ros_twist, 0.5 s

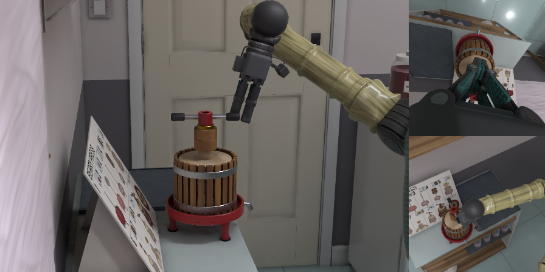R 581 -219 283, 30 0 -95, 39 91 12, 0. Camera 1324 1151 685, -41 -87 -28, -90 43 1

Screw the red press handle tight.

twist: {linear: {x: 0.119, y: -0.016, z: 0.062}, angular: {x: 0.00, y: 0.46, z: 0.00}}
gripper: {position: 0.060}
